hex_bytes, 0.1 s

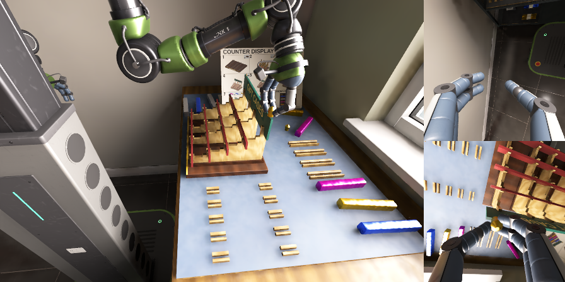R 171 271 466, -4 99 11, -42 -11 90, 8, tips 0 -12 143, 12 14 146, -12 12 146. L -592 387 707, 7 90 43, 11 42 -90, 36, tips 0 27 146, 12 -26 147, -12 -26 147. Base. Camera 523, 0 64 77, 100 -1 0

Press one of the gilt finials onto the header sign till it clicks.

7FF80180B800800800FFF8008008008008008008007F47ED800800800800800800B6D800800800800800800800800800800800800
